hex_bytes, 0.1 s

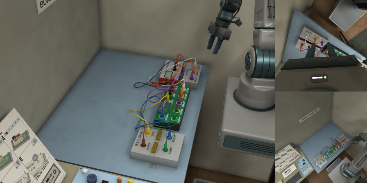R 366 825 1493, -23 97 -10, 41 0 -91, 40. Base. Camera 1008, 1 58 81, 100 -1 0

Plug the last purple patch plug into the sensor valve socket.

82E8037A87E9834807A3F800800800
